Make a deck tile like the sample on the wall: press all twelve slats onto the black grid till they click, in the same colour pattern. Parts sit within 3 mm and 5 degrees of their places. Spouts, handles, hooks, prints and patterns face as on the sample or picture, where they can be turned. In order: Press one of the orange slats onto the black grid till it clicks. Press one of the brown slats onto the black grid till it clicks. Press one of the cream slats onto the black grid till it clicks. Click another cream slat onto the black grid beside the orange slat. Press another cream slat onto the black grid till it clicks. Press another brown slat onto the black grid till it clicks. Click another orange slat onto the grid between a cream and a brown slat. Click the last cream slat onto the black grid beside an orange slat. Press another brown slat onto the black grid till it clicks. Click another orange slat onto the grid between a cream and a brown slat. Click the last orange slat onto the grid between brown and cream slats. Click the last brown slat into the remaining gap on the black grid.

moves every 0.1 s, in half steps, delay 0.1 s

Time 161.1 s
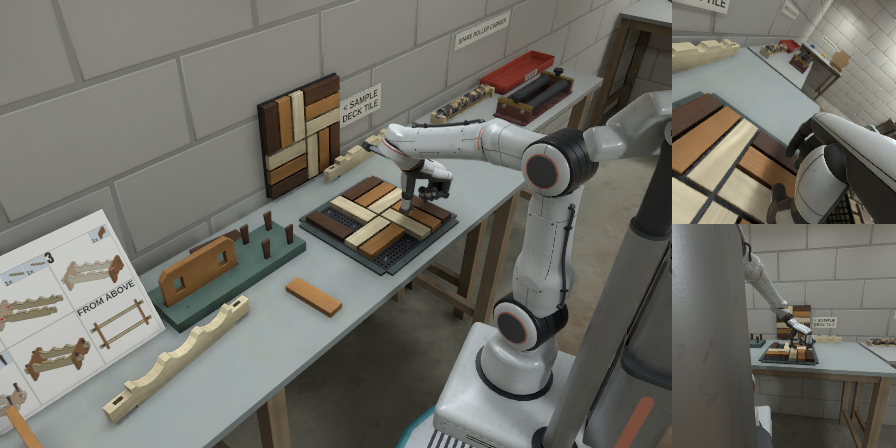C538 R556722554500600500568501573031t522530658i523603660m509562606r486557594l470555585e596624448

B510537500
B513545500
B515552500
B516558500
B516561500
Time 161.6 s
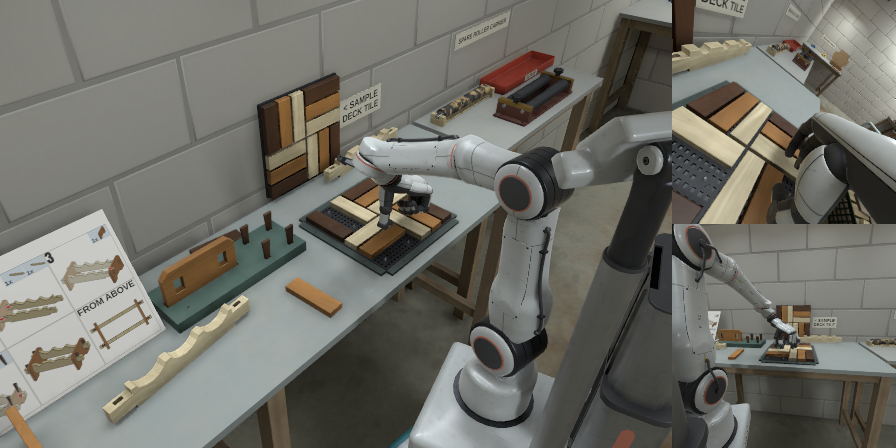C538 R537721535500600500568500573031t522530658i523603660m509562606r486557594l470555585e577624429

B517562500
B517563500
B516559500
B515555499
B514548499
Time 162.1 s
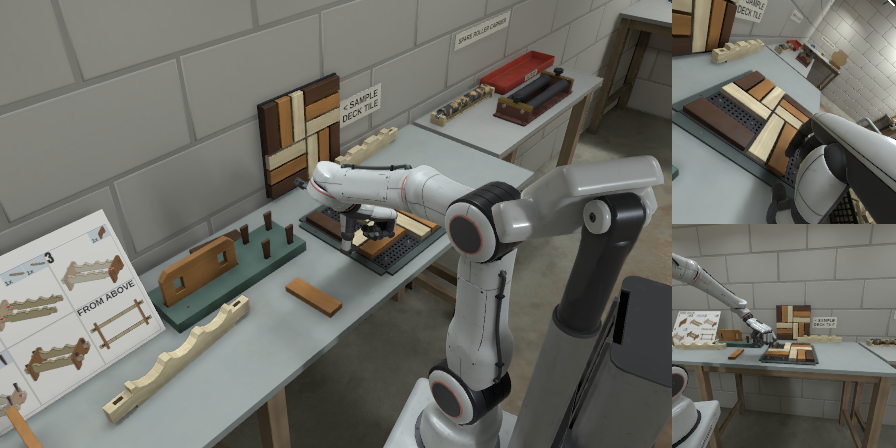C538 R513721509500600500568500573031t522530658i523603660m509562606r486557594l470555585e553624404

B511540500
B508531500
B505520500
B503509500
hold
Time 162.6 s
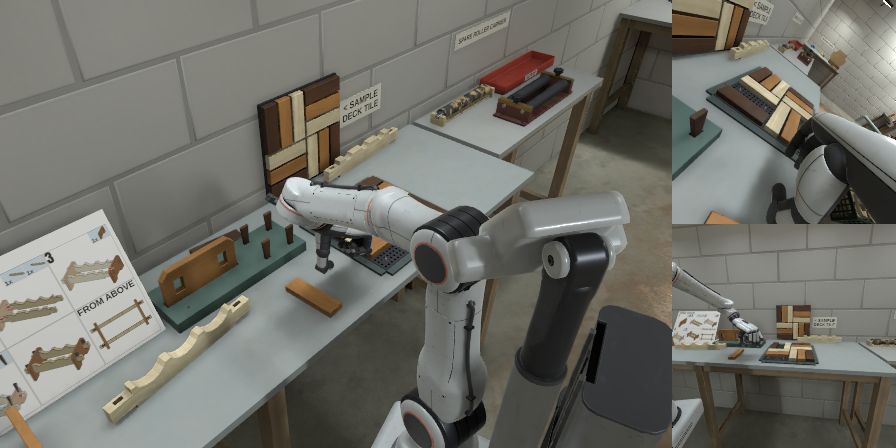C538 R503721498500600500568500573031t522530658i523603660m509562606r486557594l470555585e543624393

hold
hold
hold
R489492485500498500500
R473486470500496500500
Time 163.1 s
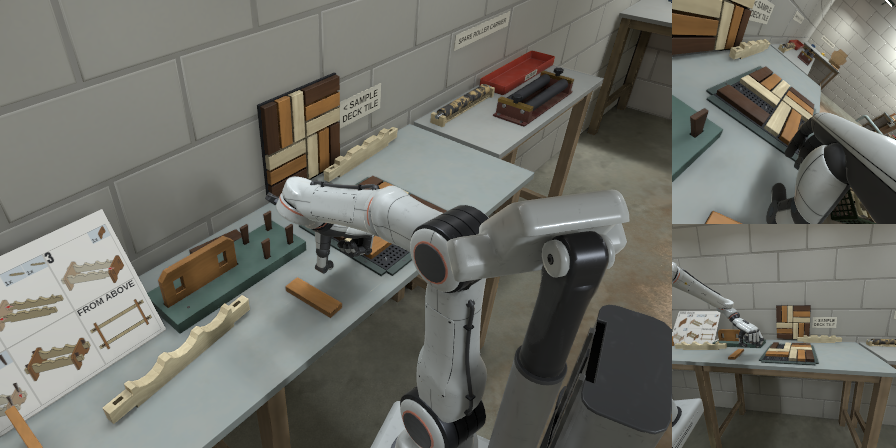C538 R502721498500600500568500573031t522530658i523603660m509562606r486557594l470555585e543624393

R460486455500496500500
R456494448500494500500
R456508448500494500500
R457522450498494500500
R465524462498494500500
